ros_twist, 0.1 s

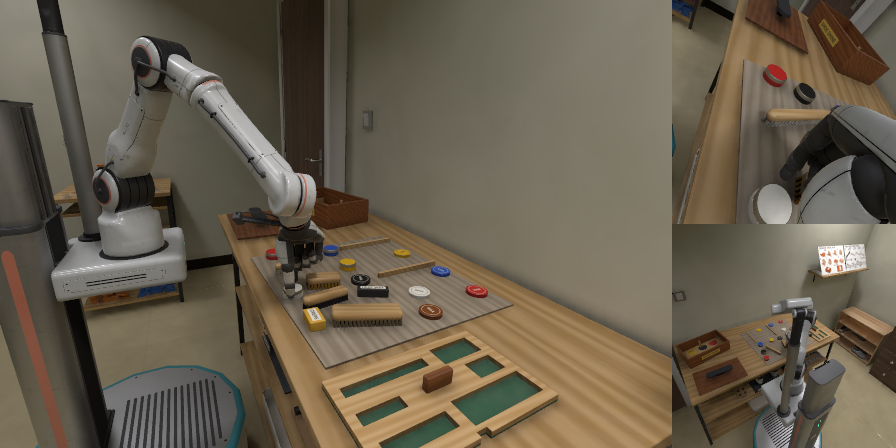R 431 -293 43, 0 0 -100, 41 91 0, 38, tips 21 26 177, 21 108 178, 9 62 105, -14 57 94, -31 55 85. Base. Camera 203 -1056 440, 40 87 -29, 91 -41 1

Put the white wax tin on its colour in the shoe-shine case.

twist: {linear: {x: -0.001, y: 0.000, z: -0.028}, angular: {x: 0.00, y: 0.00, z: 0.00}}
gripper: {position: 0.038}
thumb: {thumb_x: 0.000, thumb_y: 0.000, thumb_z: 0.000}
index: {index_x: 0.000, index_y: 0.000, index_z: 0.000}
middle: {middle_x: 0.000, middle_y: 0.000, middle_z: 0.000}
ring: {ring_x: 0.000, ring_y: 0.000, ring_z: 0.000}
little: {little_x: 0.000, little_y: 0.000, little_z: 0.000}
cmd_vel: {linear: {x: 0.000, y: 0.000}, angular: {z: 0.00}}
